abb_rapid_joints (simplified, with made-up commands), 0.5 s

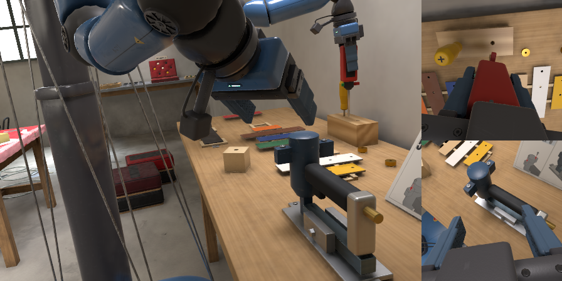R joints 46 17 82 51 -113 -98, 466 -390 241, 31 71 -64, 92 -40 0, 79. L joints 5 37 64 0 -94 1, 668 269 241, 11 1 -99, 10 -99 0, 46. Torso joints 845. Base. Camera 483 -848 328, -23 94 -25, 97 21 -11
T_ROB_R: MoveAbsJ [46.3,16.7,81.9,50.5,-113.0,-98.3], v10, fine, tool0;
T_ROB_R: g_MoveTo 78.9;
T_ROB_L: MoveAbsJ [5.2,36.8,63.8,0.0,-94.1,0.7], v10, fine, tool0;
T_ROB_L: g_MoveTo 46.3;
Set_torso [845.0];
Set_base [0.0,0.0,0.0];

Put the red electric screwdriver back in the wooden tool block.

T_ROB_R: MoveAbsJ [46.4,16.6,82.0,50.6,-113.0,-98.3], v10, fine, tool0;
T_ROB_R: g_MoveTo 79.4;
T_ROB_L: MoveAbsJ [5.2,43.2,44.5,0.0,-81.2,0.7], v200, fine, tool0;
T_ROB_L: g_MoveTo 36.4;
Set_base [0.1,0.0,0.0];
